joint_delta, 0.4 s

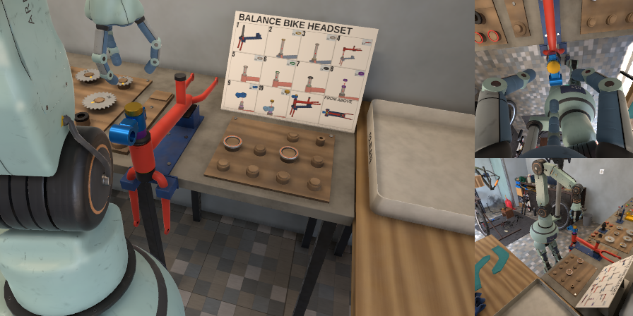R joints -25 -12 127 -4 58 144, 274 123 299, 1 0 -100, -46 -89 0, 66, tips 0 -41 147, 35 20 146, -35 21 146. Torso joints 285. Base. Camera -195 -296 598, 70 28 -66, 40 -92 4

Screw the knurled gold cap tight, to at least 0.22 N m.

done
